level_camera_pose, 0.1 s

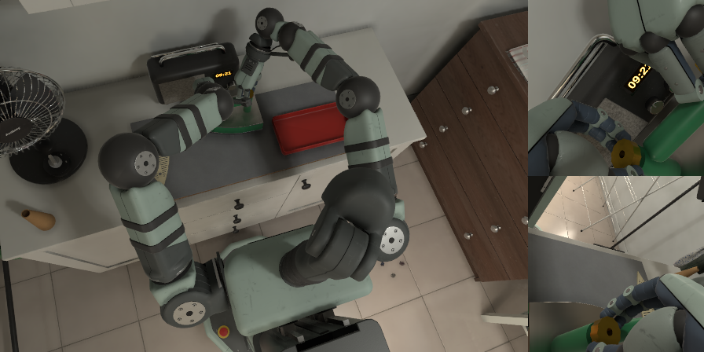R 42 868 540, 1 100 1, -54 1 -84, 20, tips 13 22 104, 20 54 106, 5 55 105, -8 36 46. L -64 868 509, 1 100 0, 31 0 -95, 20, tips 12 -23 104, 20 -56 105, 5 -55 105, -9 -36 47. Base. Camera 1016, 9 94 32, 100 -10 0
R510717385501600501446501416020t500500500i500500500m500500500r500500500 L484717377501600500531500405020t500500500i500500500m500500500r500500500 B500500500

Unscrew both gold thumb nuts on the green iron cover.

R511717385501600501445501416005t500508498i500495499m500498499r500499501 L484717377501600500528500404005t502490498i499505499m500505499
